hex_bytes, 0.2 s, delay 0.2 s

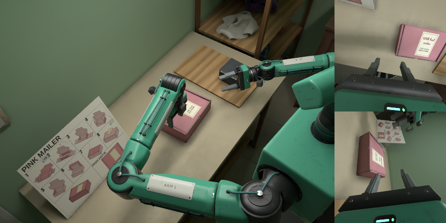R 191 1086 966, -97 16 -19, -19 -97 14, 60. L -29 1040 741, 1 100 -1, 57 1 82, 60. Base. Camera 1253, -5 80 60, 100 6 0

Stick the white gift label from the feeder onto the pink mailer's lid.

8008008008008008007257FF7F77FE800800800747800800800
